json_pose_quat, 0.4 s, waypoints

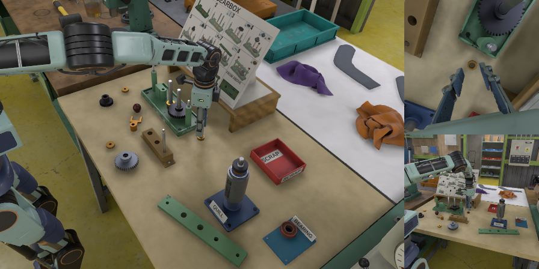R 607 -247 60, 0 0 -100, 78 62 0, 41. Base. Camera 65 -837 826, 48 52 -71, 76 -64 5
{"arm": {"position": [0.607, -0.247, 0.060], "rotation": [0.001, -0.435, -0.900, 0.001], "gripper": 0.041}, "base": [0.000, 0.000, 0.000]}

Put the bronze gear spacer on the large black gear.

{"arm": {"position": [0.608, -0.247, 0.023], "rotation": [-0.001, -0.439, -0.898, 0.002]}}
